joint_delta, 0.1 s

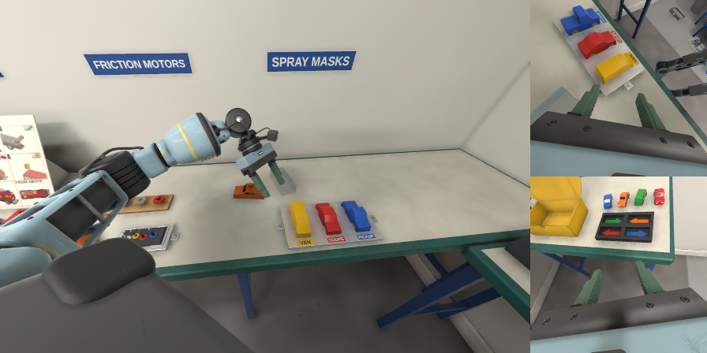R joints -7 14 92 135 -115 87 -8, 150 -633 106, 62 -42 -67, -57 -82 -1, 58. L joints 98 47 -60 85 -69 86 -66, 549 210 111, -13 -64 -76, -98 18 1, 63. Torso joints 364. Base. Head 30 40. Camera 203 42 475, 67 38 -64, 49 -87 0

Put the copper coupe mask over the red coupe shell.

R500500500500499500501500 L469586514542496415577500 B500500500 E499500
